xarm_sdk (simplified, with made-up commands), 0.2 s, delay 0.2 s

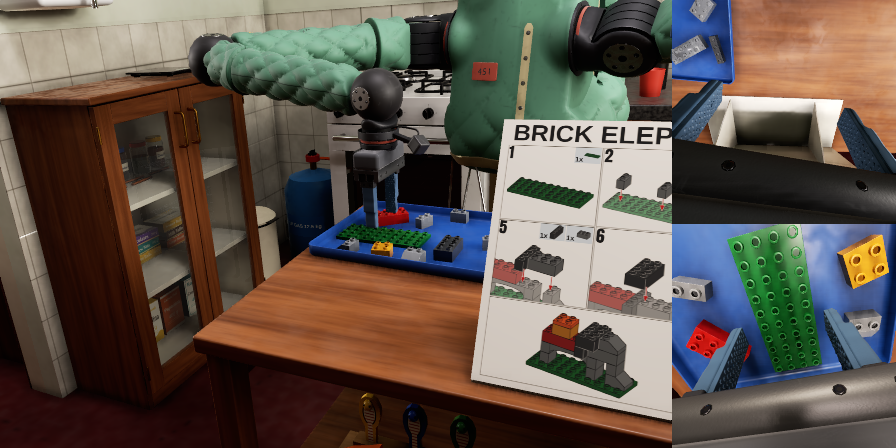R 642 -19 52, 0 0 -100, 99 14 0, 73. L 581 468 318, 0 0 -100, 0 100 0, 110. Camera 1479 537 400, -74 -58 -34, -60 80 -7
right.set_servo_cartesian([642.0, -18.8, 52.5, -179.9, -0.1, 98.0])
right.set_gripper_position(565)
left.set_servo_cartesian([580.9, 468.2, 318.3, -179.9, -0.1, -180.0])
left.set_gripper_position(850)

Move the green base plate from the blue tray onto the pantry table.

right.set_servo_cartesian([641.8, -18.7, 22.4, -180.0, 0.0, 98.0])
left.set_servo_cartesian([580.8, 467.9, 318.4, -180.0, -0.1, -180.0])
